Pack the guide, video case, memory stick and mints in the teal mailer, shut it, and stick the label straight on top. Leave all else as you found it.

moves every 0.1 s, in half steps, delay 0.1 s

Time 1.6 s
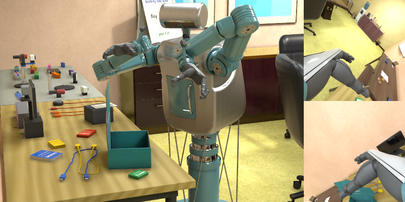C513 R465563748504512401400505497096t515488623i521606624m504606625e438594831 L532586680455533417413460531096t515512623i521394624m504394625e587529709

hold
Lm500502500
Li498500500m500519499
Li496500500m500544485
Li495500500m501555462
Lm502541456
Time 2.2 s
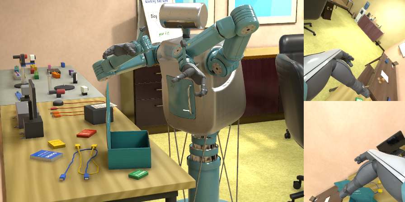C513 R465563748504512401400505497096t515488623i521606624m504606625e438594831 L532586680455533417413460531081t515512623i518394624m504439609e587529709

Li498500500m502518469
Lm501504487
Lm500501494
Lm500500495
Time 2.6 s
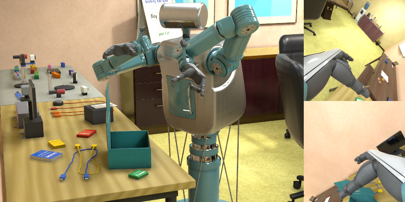C513 R465563748504512401400505497096t515488623i521606624m504606625e438594831 L532586680455533417413460531072t515512623i516395624m506456578e587529709

Rm500498500
Ri498500500m500481499
Ri496500500m500456485
Ri495500500m501445462
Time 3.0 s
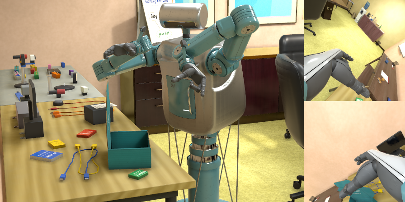C513 R465563748504512401400505497092t515488623i519605624m504584623e438594831 L532586680455533417413460531072t515512623i516395624m506456574e587529709

Rm502459456
Ri498500500m502482469
Rm501496487
Rm500499494
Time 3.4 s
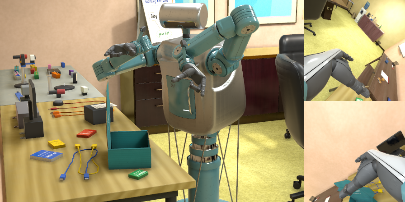C513 R465563748504512401400505497071t515488623i516604624m506544580e438594831 L532586680455533417413460531072t515512623i516395624m506456574e587529709

Ri499499500m500500495
R498502500502498502500t500504501i499496501 L498504500502498504500
R494508500504498504500 L496508502505496512500
R488516503509494507500t500504501i500496501 L496514502509492519500
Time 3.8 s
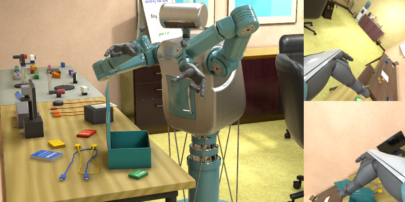C513 R465564748504513401400504496068t515490624i515603625m506544574e438594832 L531587680455533417414458529072t515512623i516395624m506456574e587529708

R482526503513490513500t500503501i500498501 L494518502514490527500
R476532504519488519500 L492520503516488531500
R472540504524486522500 L494520504516486531500
R470542504524484522500e480492563 L496520504516486529500
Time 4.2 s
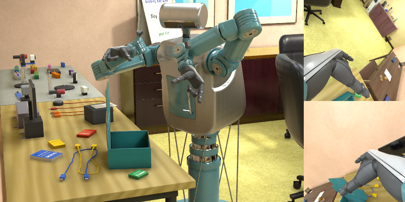C513 R461570749509526404401494489064t515493625i515600625m506544574e436595839 L530591681456532416423439518072t515512623i516395624m506456574e589532706

R470542504524482522500 L494520504516486529500
R470542504524482522500 L496518502516484529500
R470544502526484522500 L496518502518482527500
R472542502526484524500 L498516504518482527500
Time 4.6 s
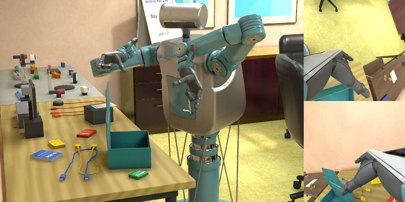C513 R454582750516547413406480472063t515494625i515600625m506544574e432593854 L529595682459534415438421498072t515512623i516395624m506456574e593538703

R470542504524484524500 L498516504516482527500
R472542504524484522500 L498514502516482527500
R470542502526484522500e496480528 L498514502518480527500
R472542502524484522500e495478522 L500514502518480525500e521530491
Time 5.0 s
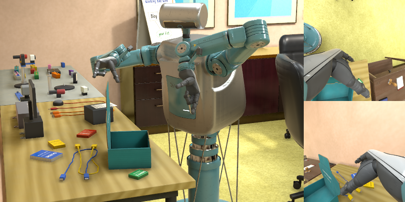C513 R447591751516565425415470457063t515494625i515600625m506544574e431590861 L529599682464537414457412480072t515512623i516395624m506456574e597542701

R472542502524484522500 L502514502516480525500e523534490
R472544502526484522500 L500512502516478525500
R472542502526484524500 L500510502518478525500
R472544502524484524500 L502510502518478523500
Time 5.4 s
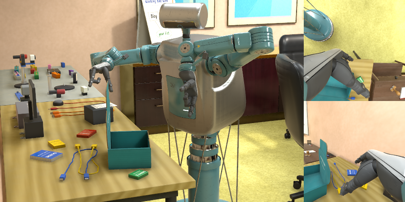C513 R442600752512578438425467443063t515494625i515600625m506544574e431587863 L529601683470541414476409466072t515512623i516395624m506456574e601547700

R474544502524482522500 L504510500518478523500
R474544502526482522500 L504510500518478523500
R474544502524484522500 L504510500517476521500
R474544502524484524500 L504508500517476521500
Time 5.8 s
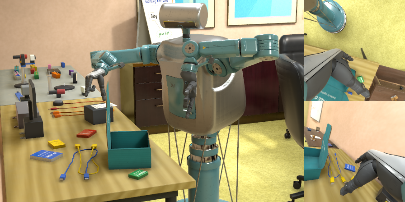C513 R435611753504590457441467426063t515494625i515600625m506544574e430584863 L531604683478549416501414450072t515512623i516395624m506456574e607555699

R474546502524484524500 L506508500515476521500
R474546500526484522500 L506506500515476521500
R476546502526484522500e499486482 L506506500517476521500
R474546502524484524500e501486480 L506506500517474521500
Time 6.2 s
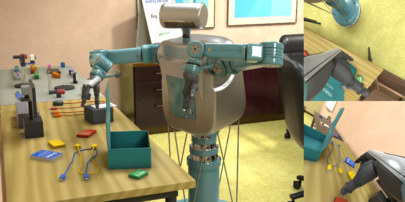C513 R430620754494596472454472416063t515494625i515600625m506544574e430583861 L532605683484555418521421442072t515512623i516395624m506456574e610560699

R474544502524484524500 L508506497517474519500
R476544502524484522500 L510504497517474519500
R474548502524484522500 L510504497517474519500
R474548502524484522500 L510504495517474519500
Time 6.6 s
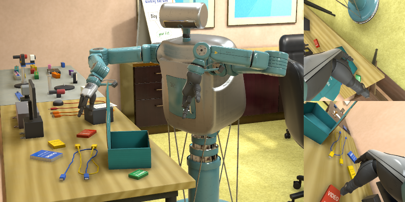C513 R424630755479597487469481407063t515494625i515600625m506544574e430581856 L534607683491564424544434439072t515512623i516395624m506456574e615569700

R476546502526484524500 L510504495517474519500
R478542501524484522500 L512502495519474519500
R480538501519486519500 L512502495517474517500
R484530503515490515500 L512502495517474517500
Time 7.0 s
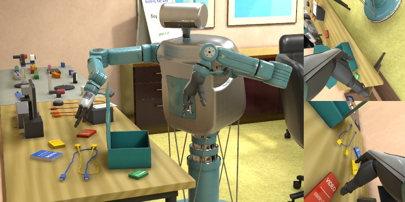C513 R418640756464593501483494402063t515494625i515600625m506544574e431582851 L537608682495573432564450441072t515512623i516395624m506456574e618580701

R490520503511494509500 L514502495517474517500
R496510500504498506500 L516500495517472517500
R498504500 L516500495517472517500
R500502500500500500500 L516500493519472517500
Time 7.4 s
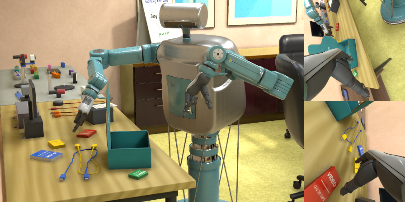C513 R416644756458590505487500401063t515494625i515600625m506544574e432583848 L540609681498582443582468452072t515512623i516395624m506456574e620593705

L518500493519474517500
L518498493517474517500e507536518
L520498493517472517500
L520498493517472517500
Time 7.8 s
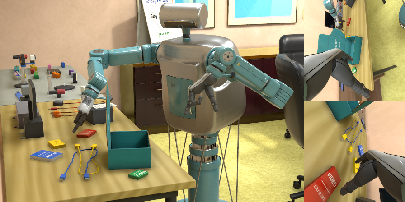C513 R416644756458591505487500401063t515494625i515600625m506544574e432583848 L544609680498589455593486467072t515512623i516395624m506456574e621602708

L521498491517472515500
L519496491515476513500
L516496495513480511500
L510498497509488507500
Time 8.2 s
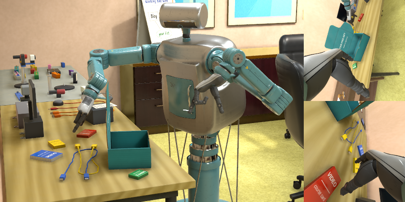C513 R416644756458591505487500401063t515494625i515600625m506544574e432583848 L548608679495594465599499483072t515512623i516395624m506456574e621608712

L504500498
hold
hold
B500501500
B503505497
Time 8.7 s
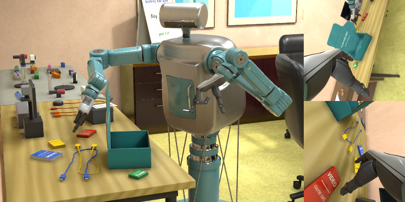C513 R416644756458591505487500401063t515494625i515600625m506544574e432583848 L548608679495594466599500485072t515512623i516395624m506456574e621609712

B508512493
B514521488
B519530483
B524537479
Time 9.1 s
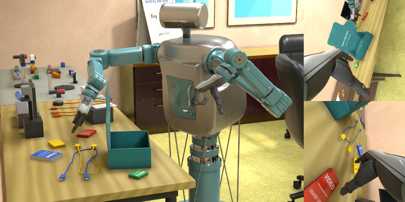C513 R415644754458591506485500401063t515494625i515600625m506544574e432583845 L546608673494594466599500483072t515512623i516395624m506456574e619609705

B528543476
B531547473
B533551471
B535554469
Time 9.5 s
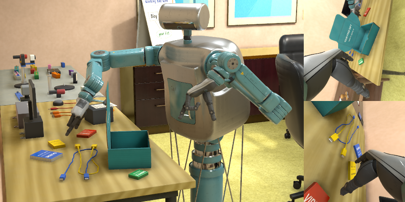C513 R410644741459591510477500403063t515494625i515600625m506544574e436583828 L534608649491594467597500475072t515512623i516395624m506456574e608609671

B536555468
B537555469
B536554470
B534551470
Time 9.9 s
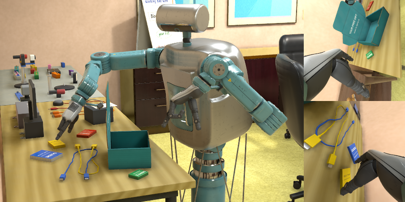C513 R403644726460591514468500405063t515494625i515600625m506544574e437583811 L517608624488594468594500465072t515512623i516395624m506456574e593609637

B531547472
B528543475
B524537479
B520531483
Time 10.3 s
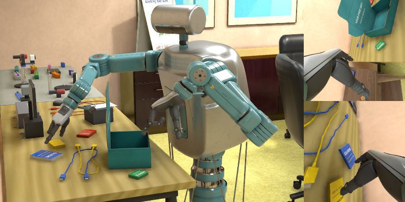C513 R396644715461591517460500408063t515494625i515600625m506544574e437583798 L501608603486594469591500458072t515512623i516395624m506456574e579609612

B515523487
B509515491
B504507496
hold
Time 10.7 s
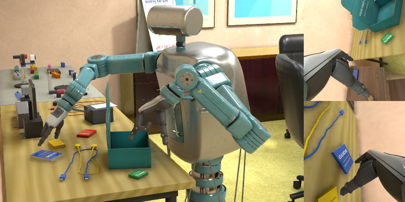C513 R393644710462591518456500410063t515494625i515600625m506544574e437583792 L494608595484594470589500454072t515512623i516395624m506456574e573609603

hold
hold
hold
R503500492 Lt500498500i500501500
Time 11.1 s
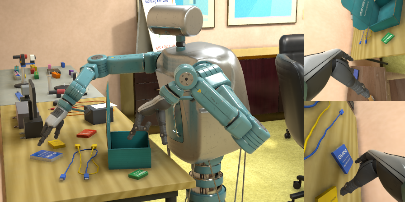C513 R393644710462591518457500410063t515494625i515600625m506544574e437583793 L494608595484594470589500454072t515512623i516395624m506456574e574609604

R507500482 Lt500493502i500507502
R514500465 Lt500488501i500511501
R519500451500502500500 Lt500485501i500515501
R521500447 Li500512500
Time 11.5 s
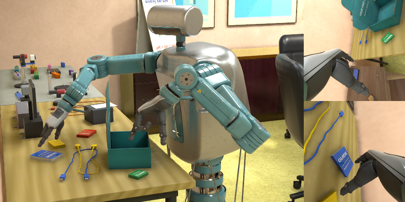C513 R395644705462591518456500410063t515494625i515600625m506544574e436584786 L494608595484594470589500454058t515503625i516404626m506456574e574609603

R521500447 Lt500491500i500505500
R515500461 Lt500496500i500504500
R510500475
R505500488 Lt500494500i500508500m500500498
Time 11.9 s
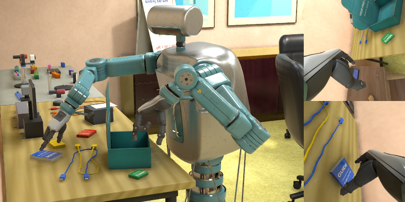C513 R399644695462591519456500410063t515494625i515600625m506544574e436585778 L494608595484594470589500454043t515493625i516413625m506456574e574609603

Lt500500499i500501500m500500501
Lt500495500i500505500m500500499
Lt500502500i500497500m500500501
Rt500501500i500499500
R496508502t499500500i501500500
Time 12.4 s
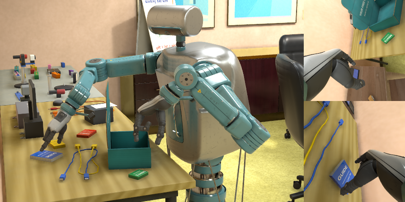C513 R399644694462591519456500410063t515494625i515600626m506544574e436585778 L494608595484594470589500454038t515490625i516417626m506456574e574609603

R490516505t500505501i501496501m500500499e500502500
R482528507t500501500i500499500m500499500e500506500
R479536509t500503501i500496501m500500499
R481538509t500498499i500501499m500500501
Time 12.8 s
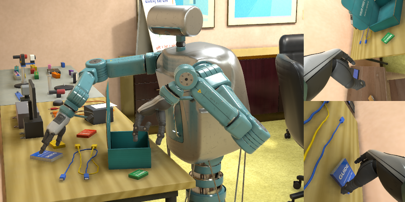C513 R396648695462591519456500410058t515497625i515597626m506543574e437587778 L494608595484594470589500454041t515491625i516415626m506456574e574609603

R483534509t500499500i500499500
R488524505t500505501i500495501m500500499
R494516502t500499499i500501499m501500500
Rt500499500i500499500m500500499
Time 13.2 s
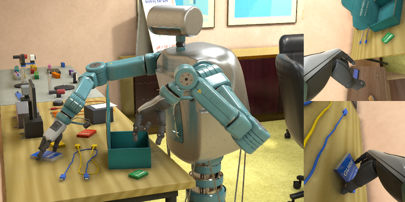C513 R393654697462591519456500410058t515497625i515595626m506544574e437590778 L494608595484594470589500454041t515491625i516415626m506456574e574609603

Rt500503501i500495501m500500498
Rt500511501i500488501m500500497
Rt500512501i500488501m500500497
Rm500500497
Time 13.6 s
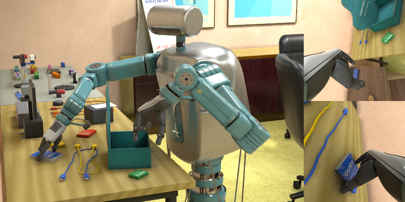C513 R393655697462591518456500410050t514502626i515589627m506544571e437590778 L494608595484594470589500454041t515491625i516415626m506456574e574609603

Rt501507500i501493500m500500497
R498502502t502507500m500500497
Ri501492500m500500497
Rt502508500i501492500m500500497
R500502500
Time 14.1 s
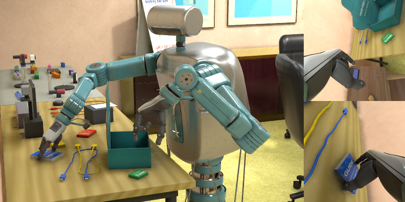C513 R393654697462591518456500410048t515503625i515588626m506544566e437590778 L494608595484594470589500454041t515491625i516415626m506456574e574609603

R500502500500500498500t501510500i501491500m500500497
hold
hold
Rt501510500i501490500m500501499
hold
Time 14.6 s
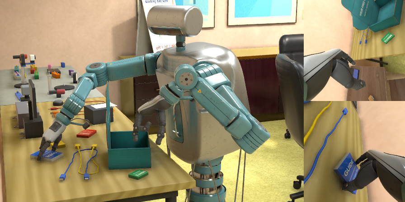C513 R393654697462591518456500410048t515503625i515588626m506545563e437590778 L494608595484594470589500454041t515491625i516415626m506456574e574609603

hold
Rt501511500i501489499
R500500500
R500496500
R500488500t501513500i501487500
R500474500
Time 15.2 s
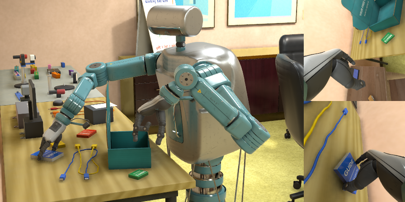C513 R393654697463591518456500410048t515503625i516587625m506545563e437589778 L494608595484594470589500454041t515491625i516415626m506456574e574609603

R500462500
R500456500
R500456500
R498466500
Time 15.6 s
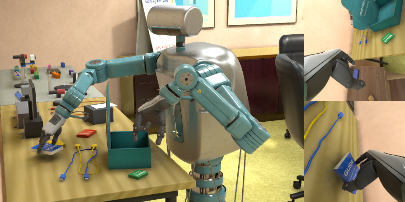C513 R393646697462591518456500410047t515504625i516587626m506545563e436586779 L494608595484594470589500454041t515491625i516415626m506456574e574609603

R500478500
R500488500
hold
hold
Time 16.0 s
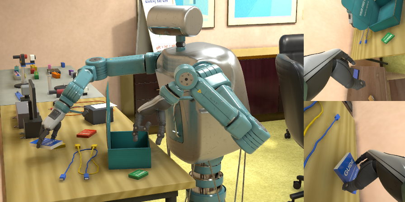C513 R393642697463591518456500410047t515504625i516587626m506545563e436584780 L494608595484594470589500454041t515491625i516415626m506456574e574609603

L500498500
R500492500e504498500 L500492500e500494500
R502480500e508500501 L502482500e500486502
R502466500500500502500e512498501 L502472502e502474502
R502460500e516492501 L502462502e502462500
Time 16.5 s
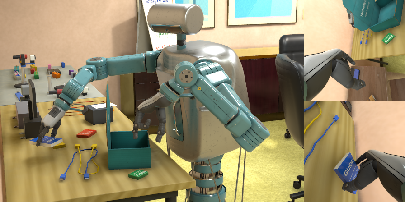C513 R393638697462591519456500410047t515504625i516587626m506545563e438583780 L494604595484594470589500454041t515491625i516415626m506456574e573606603

R500450500e518484499 L500450500500500502500e502454498
R500446500e518478499 L500446500e502448496
R500452500e516474497 L500452500e504450498
R500458500e516472497 L500460500e504454500
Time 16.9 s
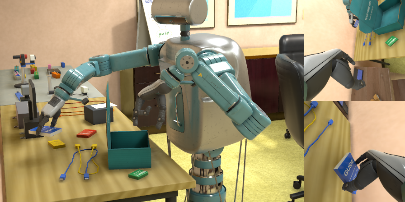C513 R393627697462591519456500410047t515504625i516588626m506545563e441579779 L494593595484594470589501455041t515491625i516415626m506456574e574595603

R500460500e516472497 L500460500e504456500
R500462500e516472497 L502460500e504456502
R500460500e516470497 L500460500e506454502
R500458500e516468497 L500458500e506452500
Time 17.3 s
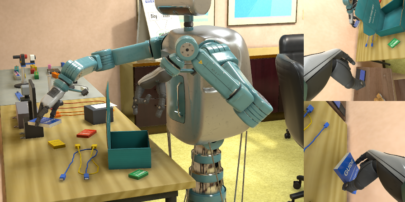C513 R393620697462591519456500410047t515504625i516588626m506545563e444574779 L495586595484594470589501454041t515491625i516415626m506456574e575588603

R500460500e514468495 L500460500e504454500
R500464500e514470495 L500464500e504458502
R500462500e514470495 L500464500e504458502
R500460500e514470495 L500460500e504456500
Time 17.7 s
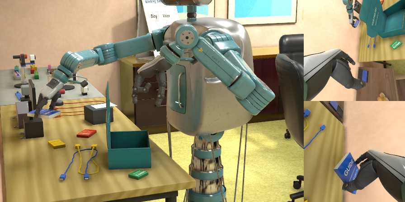C513 R393610697462591519456500410047t515504625i516588626m506545563e448566777 L494576595484594470589501455041t515491625i516415626m506456574e576576603

R500460500e514470495 L500460500e502456500
R500464500e514470493 L500462500e502456500
R500462498e514470493 L500464500e504456500
R500464500e514472493 L500464500e502458500
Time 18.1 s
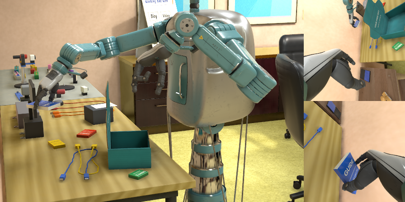C513 R393602697462591519456500410047t515504625i516588626m506545563e451559776 L494568595484594470589501454041t515491625i516415626m506456574e577566603

R500462500e514474493 L500462500500500498500e500456500
R500466500e515476491 L498464500e500458500
R500472500e515478491 L498472500e504464504
R500484500e513488491 L500484498e504480506
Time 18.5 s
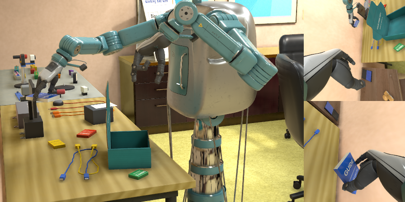C513 R393595697462591519456500410047t515504625i516588626m506545563e454554774 L494561595484594470589500454041t515491625i516415626m506456574e577557603

Re508502493
R500502500 L498500500
hold
R500496500500500500500
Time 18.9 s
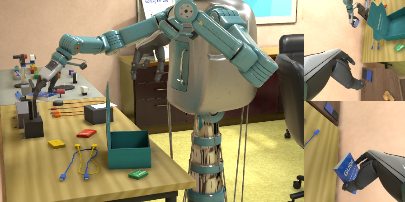C513 R393595697462591519456500410047t515504625i516588626m506545563e455554773 L494560595485594470589500454041t515491625i516415626m506456574e577557603

hold
R504496500 L502502502
R512492499500498500500 L500510506
R526486498500496500500 L499522514500502500500
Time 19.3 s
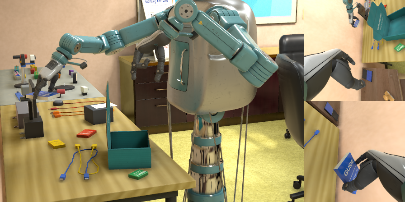C513 R394594697462591518456500410047t515504625i516588626m506545563e455554773 L494561595484594470589500454041t515491625i516415626m506456574e577557603

R546476493500492500500 L496542528
R564466492500488498500 L495560538500504500500
R580458491500486498500 L495572546502506500500
R589456488500486500500 L495580552502506500500
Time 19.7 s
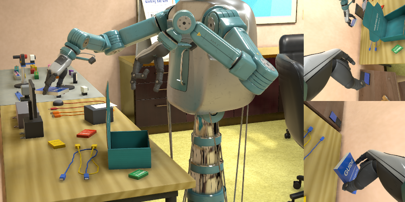C513 R407587695461591515464500407047t515504625i516588626m506545563e454555778 L493573603484594471588500452041t515491625i516415626m506456574e579566608

R591454488500484500500 L496584554502504498500
R593454488500484500500 L493584553500504498500
R593458488500484498500 L493584553500506500500
R595466486502484498500 L494584555502506500500
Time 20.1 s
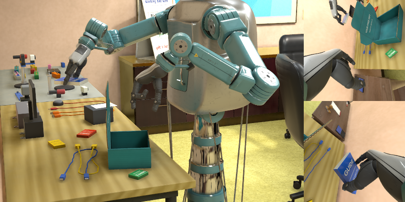C513 R424579692459591511474499404047t515504625i516588626m506545563e454554780 L492589613484594471586499449041t515491625i516415626m506456574e582573614

R597474486502484500500 L494582555502506500500
R599484485500484500500e501496484 L493582553502506500500
R601494485500484498500 L493584553502506500500
R601500485500484498500 L494584555500506500500e507538548
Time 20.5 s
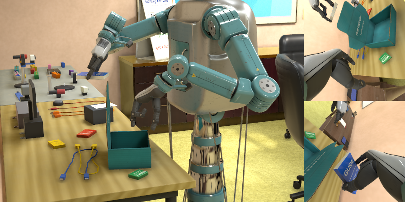C513 R448574689458591505487500401047t515504625i516588626m506545563e454554776 L490610626483595474584500445041t515491625i516415626m506456574e585583624

R601504485500484498500 L493584553500506500500
R599504485500484500500 L493584553502504500500
R591510488502482500500 L496584554502504500500
R578524491500484500500 L495580552502506500500
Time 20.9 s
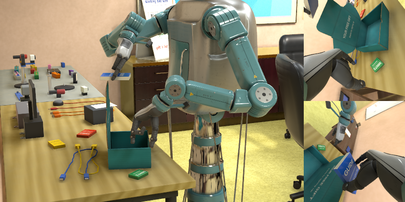C513 R469576685458591500499500400047t515504625i516588626m506545563e457556769 L489628638482595475582500442041t515491625i516415626m506456574e586590634

R556544496500490498500 L493572547500506500500
R534564500t499513500 L495560538500504500500
R512584505 L496540526e496514526
R499596508500498500500 L499524516e497510518
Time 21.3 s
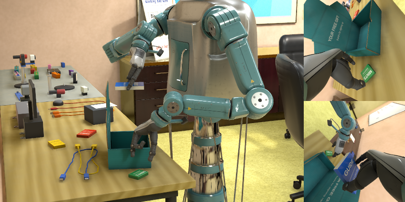C513 R477589685458591499504500400047t515504625i516588626m506545563e460564770 L488641646481595476580500440041t515491625i516415626m506456574e586594641

R493600511 Le499504508
R491602511 L500502502
R491602511 L500500500
R493598511
